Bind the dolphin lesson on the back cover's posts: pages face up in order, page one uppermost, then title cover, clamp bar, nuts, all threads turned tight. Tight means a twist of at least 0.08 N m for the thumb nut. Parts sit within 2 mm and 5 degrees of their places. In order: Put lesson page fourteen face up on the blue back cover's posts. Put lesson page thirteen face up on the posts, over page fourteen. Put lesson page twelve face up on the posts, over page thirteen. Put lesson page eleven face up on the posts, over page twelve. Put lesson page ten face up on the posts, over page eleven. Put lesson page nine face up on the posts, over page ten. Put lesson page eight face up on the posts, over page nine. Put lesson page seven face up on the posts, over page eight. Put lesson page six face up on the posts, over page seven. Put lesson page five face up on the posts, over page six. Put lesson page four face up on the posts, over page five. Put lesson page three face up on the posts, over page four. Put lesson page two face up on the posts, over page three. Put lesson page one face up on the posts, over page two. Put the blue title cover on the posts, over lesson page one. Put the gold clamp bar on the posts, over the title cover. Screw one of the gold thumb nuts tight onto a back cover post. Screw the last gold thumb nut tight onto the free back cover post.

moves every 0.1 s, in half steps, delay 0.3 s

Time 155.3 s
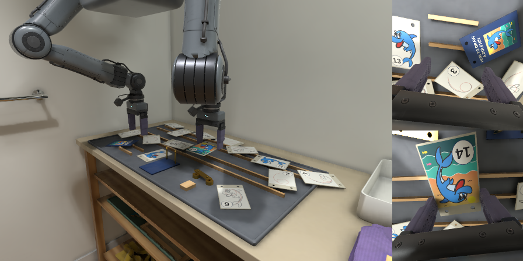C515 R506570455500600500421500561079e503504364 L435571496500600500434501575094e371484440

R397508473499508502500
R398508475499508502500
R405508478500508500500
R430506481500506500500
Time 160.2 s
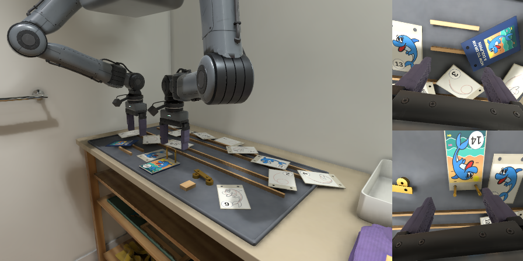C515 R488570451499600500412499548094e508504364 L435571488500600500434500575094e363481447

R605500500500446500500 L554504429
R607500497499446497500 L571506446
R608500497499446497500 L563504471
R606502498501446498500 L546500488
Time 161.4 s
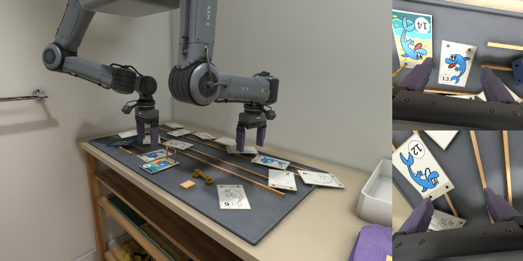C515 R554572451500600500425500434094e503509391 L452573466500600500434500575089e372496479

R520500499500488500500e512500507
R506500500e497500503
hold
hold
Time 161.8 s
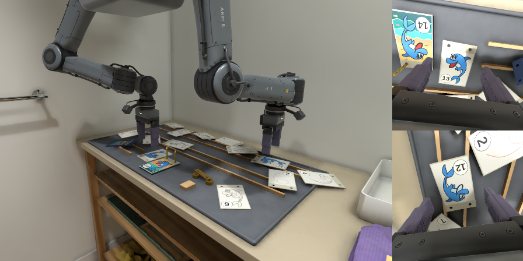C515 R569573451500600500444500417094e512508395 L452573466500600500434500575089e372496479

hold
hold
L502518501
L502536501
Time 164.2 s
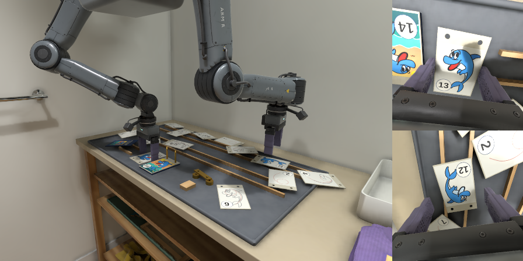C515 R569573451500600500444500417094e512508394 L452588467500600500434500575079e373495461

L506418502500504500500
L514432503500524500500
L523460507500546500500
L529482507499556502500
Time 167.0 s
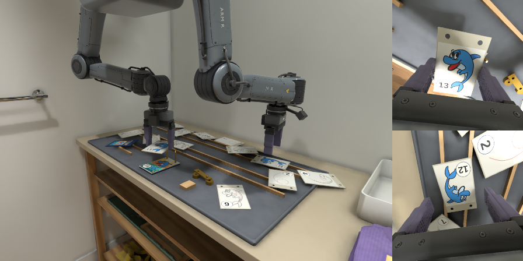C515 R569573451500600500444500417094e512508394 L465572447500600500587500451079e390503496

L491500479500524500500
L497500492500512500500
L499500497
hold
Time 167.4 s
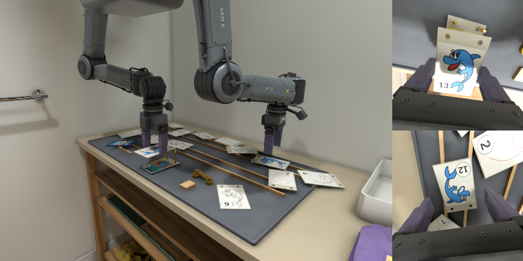C515 R569573451500600500444500417094e512508394 L462572442500600500571500429079e394503498

hold
R494508504 L508500507
R487516510500498500500 L515500517
R482522512 L518502520
R479526515 L517504517
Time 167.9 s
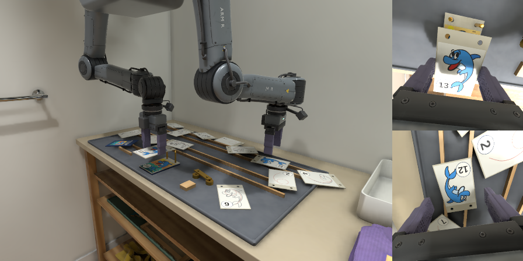C515 R569573451500600500444500417094e512508394 L462572442500600500570500429079e394504498

R479530515 L509506510
R482530512 L503508503
R488528508 L499510502
R494524504 L500514500
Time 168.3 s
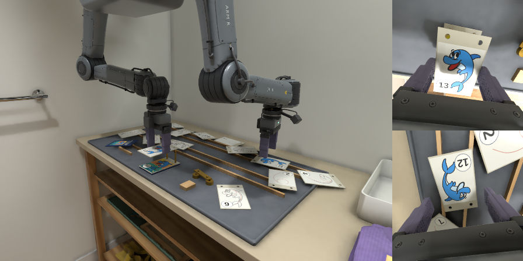C515 R564578454500600500445500417094e516508389 L466573446500600500570500429079e393504495

R500520500 L500518500
R501514498 L500518500
R500506500 L500512500
hold
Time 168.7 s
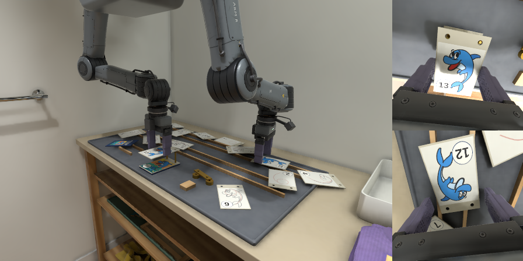C515 R562585455500600500445500417094e520507386 L466576446500600500570500429079e395504497

hold
hold
L500504500
hold
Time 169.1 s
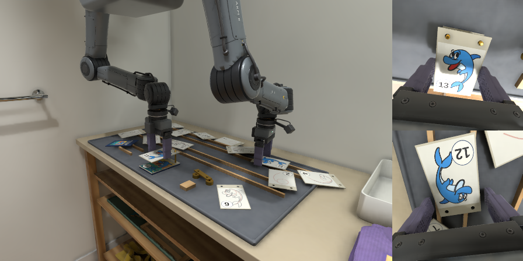C515 R562586455500600500445500417094e520507386 L466577446500600501570500429079e396504498

hold
L500500500
L500496500497502501500
L501500498
L499508497500500500500
hold
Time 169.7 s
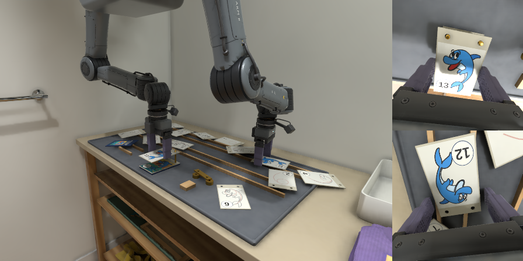C515 R562586455500600500445500417094e520507386 L466577446500600500570500429079e395504497

hold
L500500500
hold
L500502500e494500498
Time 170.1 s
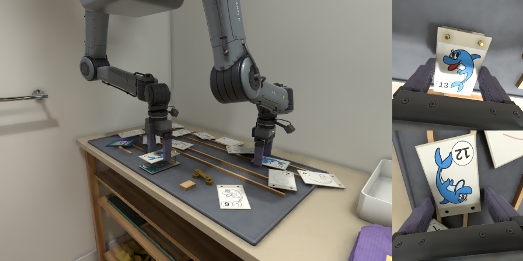C515 R562585455500600500445500417094e520507386 L466578446500600500570500429079e395504497

L500512500
L498522499
L502530501
L502536501
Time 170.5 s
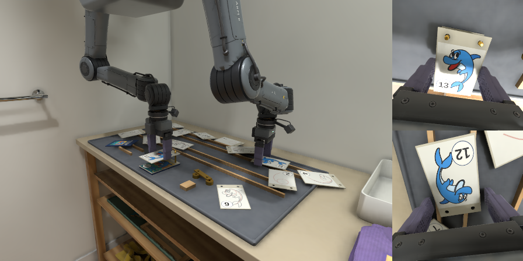C515 R562585455500600500445500417094e520507386 L466578446500600500570500428079e395504497

L500526500
L500514500
L500506500
hold
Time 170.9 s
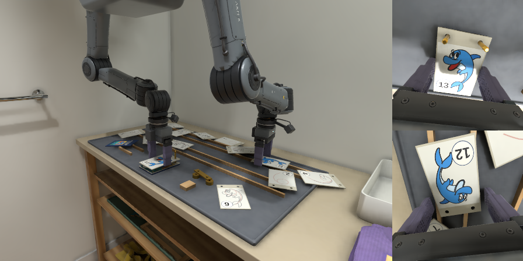C515 R562585455500600500445500417094e520507386 L466585446500600500570500428079e398505499

hold
R500500500500500500477 L500500500500500500510
L500500500500500500508
hold
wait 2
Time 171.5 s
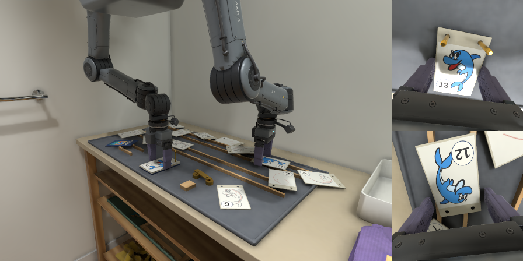C515 R562585455500600500445500417094e520507386 L466587446500600500570500428079e398505499

hold
hold
hold
L500484500
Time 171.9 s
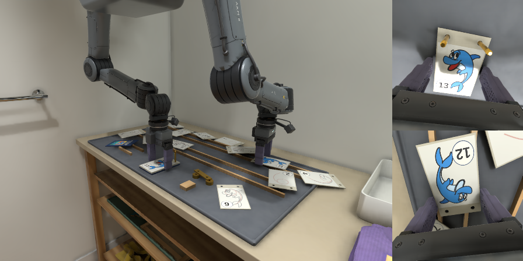C515 R562585455500600500445500417079e520507386 L466587446500600500570500428087e398505499

L500464500
L501438503500498500500
R500500500 L506424513500494500507
R500486500 L524442544500482500500
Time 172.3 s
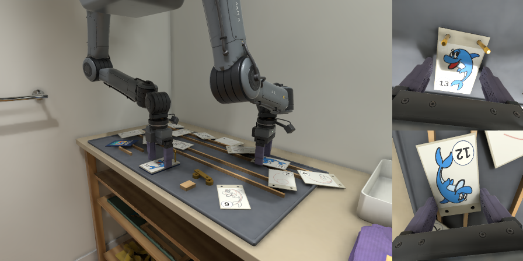C515 R562585455500600500445500417079e520507386 L466581446500600500570500429087e397504498

R496468500500502500500 L541472576500470500500
R478448502500510500500 L548490592500464500500
R456438498498522499500 L547498594502462501500
R428454491498536499500 L547500594502462501500
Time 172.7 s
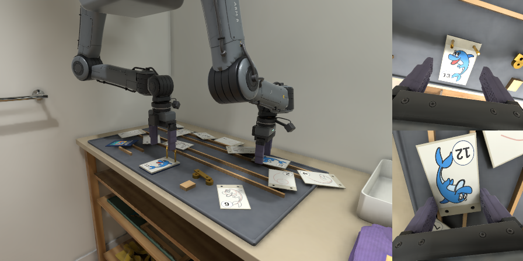C515 R562582455500600500444500417079e518507387 L471570456500600499579499439087e389504489

R410476488500546500500 L550500592500464500500
R400490487499552502500 L550500591500464500500
R399496489499552502500 L550500592503462499500
R400500491500552500500 L551500595503462499500
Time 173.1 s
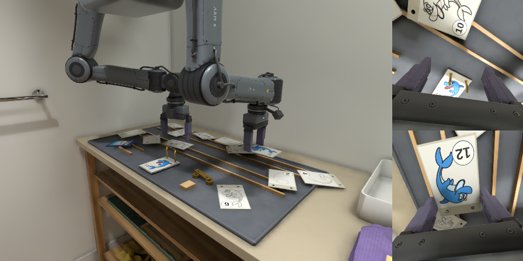C515 R547572454500600500425501434079e499508386 L481570477500600499593500463094e393505477

R400502491500552500500 L550502592500462500500
R399502489500552500500 L550504591500464500500
R399500489502552501500 L550506592502464501500
R400500491502552501500 L550506592503464499500
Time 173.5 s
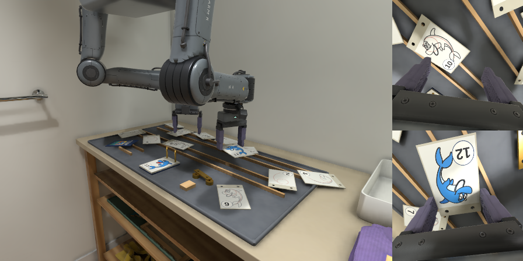C515 R525571451500600500405500469079e494506371 L492570497500600499600500492094e406508475

R400500491499550502500 L549506590501464498500
R399500490499550502500 L547506589500464500500
R399500490502552501500 L544504584502466501500
R399502489502552501500 L535502563502474501500
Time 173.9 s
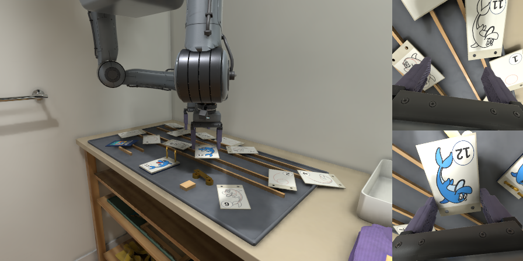C515 R499571448500600499401500514079e503503360 L504572520500600499597500524094e421509481

R399502490499552502500 L521500540500484500500
R397502490499550502500 L508500518501492498500
R403500490500546500500
R431500490500536500500
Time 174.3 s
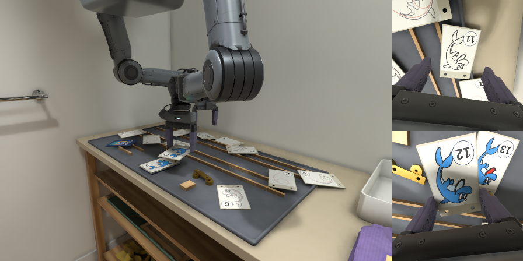C515 R477572445500600500415500552079e516503364 L511572533500600499591500540094e432507489

R457500494499522502500
R480500496499510502500 L500500500
R494500500
hold
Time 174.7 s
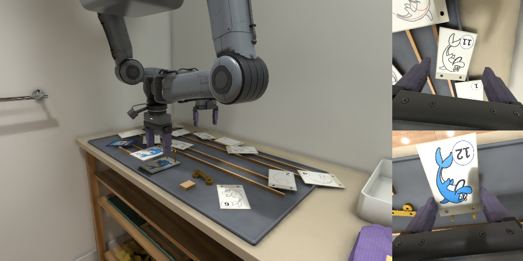C515 R464572444500600500428500570079e519505372 L511573533500600500591500541094e432507489

hold
R516498515 L501508492497500503500
R533500530 L505518483496500505500
R540504535 L509522478496500505500
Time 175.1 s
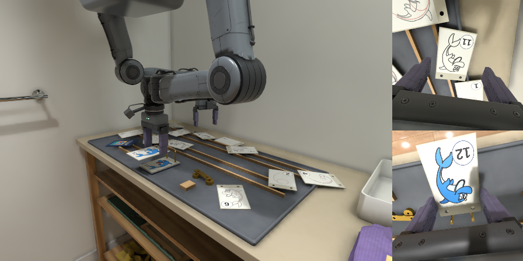C515 R464572444500600500429500571079e518505373 L511573533500600500591500541094e432507489

R533506530 L506526474493500506500
R521508519 L506530474493500508500
R508508507 L506530479493498506500
R501508503 L504528484
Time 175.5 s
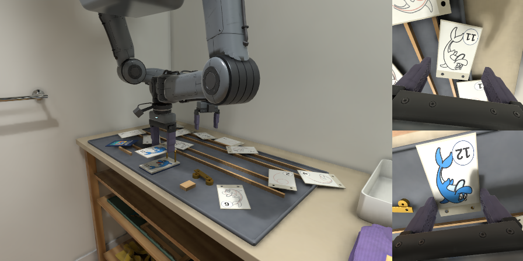C515 R471573450500600499429500571079e514506372 L512577528496600496591505540094e435506489

R500512500 L499526491499500502500e509498495
R500518500 L497520497
R500518500 L501514498
R499512502 L499508502
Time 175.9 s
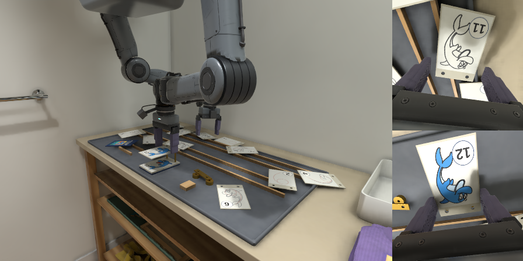C515 R472575451500600500429500571079e513506372 L512584525493599493591510541094e439505489

hold
hold
hold
R501512498
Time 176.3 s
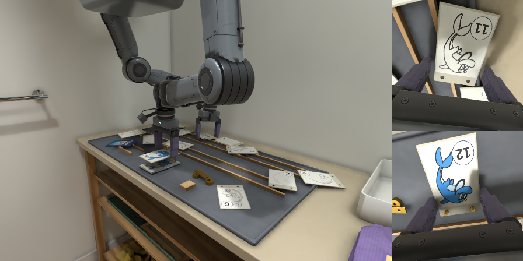C515 R472578452500600500429500571079e513506373 L512586525493599493591510541094e439505489

R501524498
R500530500
R499532502
R498524499
R498514499
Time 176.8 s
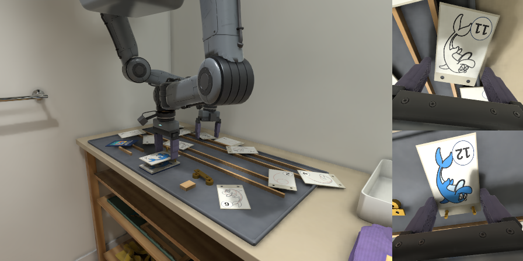C515 R472581451500600500429500571079e512506373 L512586525493599493591510541094e439505489

R500506500
hold
hold
R500500500500500500510 L500500500500500500477
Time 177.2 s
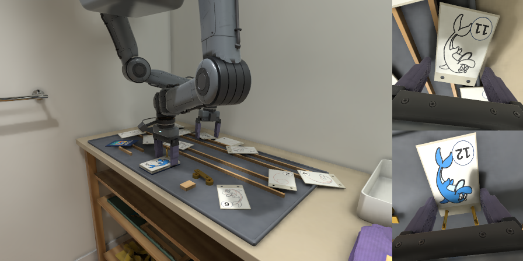C515 R472586451500600500429500571079e511506374 L512586525493599493591510541094e439505489

R500500500500500500508
hold
hold
hold
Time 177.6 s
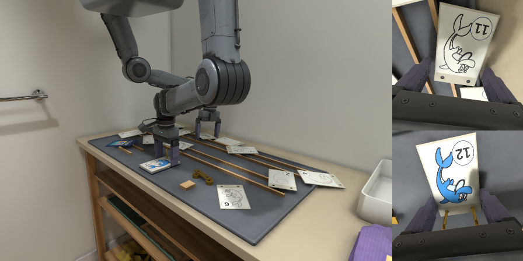C515 R472586452500600500429500571079e511506374 L513586525493599493591509541081e439505489

hold
hold
hold
hold
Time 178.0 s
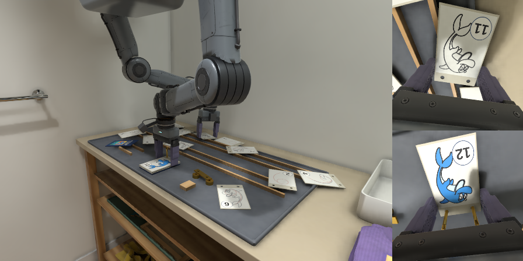C515 R472586452500600500429500571087e511506374 L512586525493599493591509541079e439505489

hold
R500484500 L500486500501500498500
R500464500 L500466500504500495500
R505442498 L501440498507496492500
R517428496500496500507 L494426489511490489500
R550446487500488500500 L476444458509472493500
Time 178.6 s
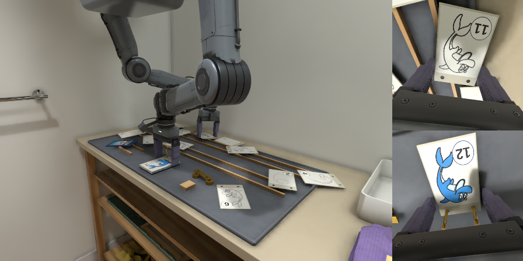C515 R472582452500600500429500571087e512506373 L513582525495600494591507541079e437506488

R581474480500480500500 L456474427503452499500
R594490468500474500500 L449492411500442500500
R593496461500472500500 L446498412500442500500
R588500457500472500500 L445500416499442502500
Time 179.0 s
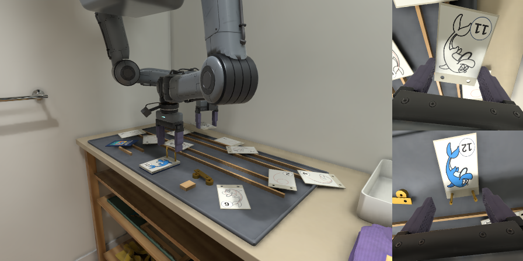C515 R480571450500600500425500566090e513504365 L509571519500600500583500555079e424508482

R584500449501472498500 L446502414499442502500
R580500439501472498500 L446502412498442499500
R573502430499470497500 L447500415498442499500
R560506423500470500500 L447500415500442500500
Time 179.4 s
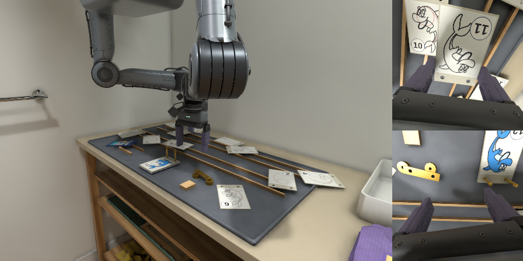C515 R500570441499600500413499548094e502498350 L497570499500600500550500586079e408508479

R555506419500472500500e435470474 L447502415500442500500
R544508410499474497500e455466472 L446504414499442502500
R539508406499474497500e465464469 L450506414497442501500
R528506406500476500500e476464467 L450506414498442499500
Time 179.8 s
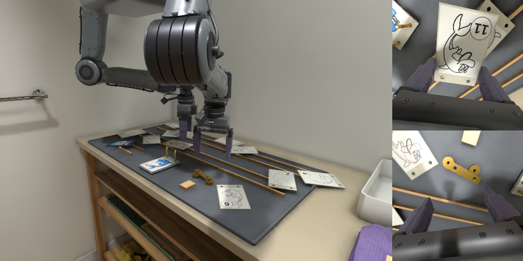C515 R516571422499600500403499525094e486491343 L483570477501600501502499600079e396506483

R520504411500478500500e496462460 L448506413500442500500
R514502430500484500500e506466462 L448504418499442502500
R509502456500490500500e506476474 L451502423499446502500
R503502482 L462502442500460500500
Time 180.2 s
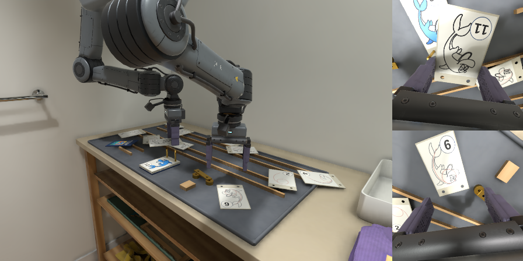C515 R523572404500600500400500508094e480482335 L473571460501600500463500593079e395505490

R501500496 L478502463500476500500
L490500481497488501500
hold
L498500499500500500500
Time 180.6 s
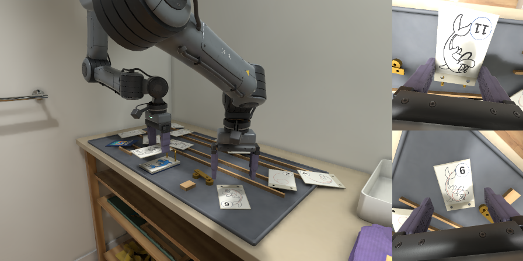C515 R524573396500600500400500501094e481479332 L464572445500600501433500574079e400506492

hold
hold
L516500515
L531500531
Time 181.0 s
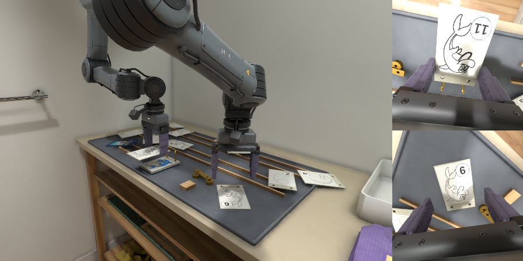C515 R524572396500600500400500501094e481479332 L463572443500600500430500572079e400506491

L536502535
L531506529
L519508518
L508508507
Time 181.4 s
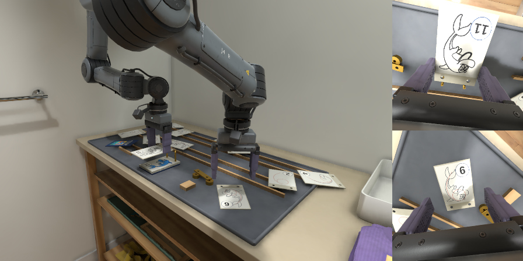C515 R525572396500600500400500501094e481479332 L469572449500600500430500572079e399506489

L501510503
L500512500
L501516498
L501518498
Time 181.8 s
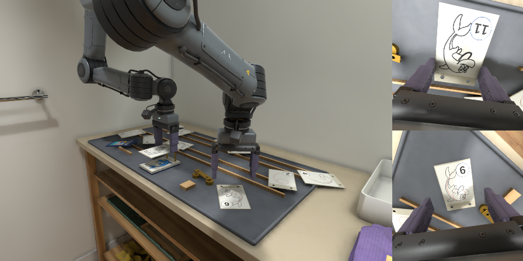C515 R524572396500600500400500501094e481479332 L471574451500600500430500572079e397506485

L500512500
hold
hold
hold
